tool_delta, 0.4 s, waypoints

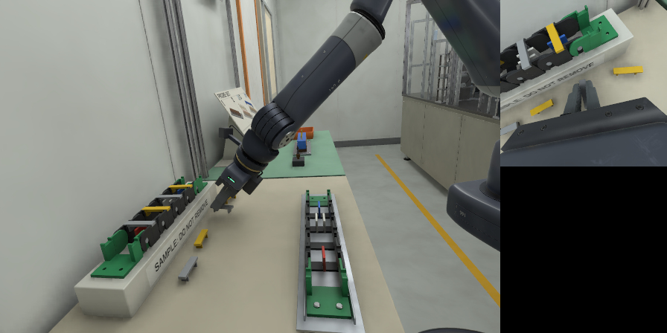R -99 259 588, -61 75 25, 37 -1 93, 12. Base. Camera 1179, -3 30 95, 99 11 0

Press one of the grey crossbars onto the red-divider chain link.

R482467424500500500488 B501499500
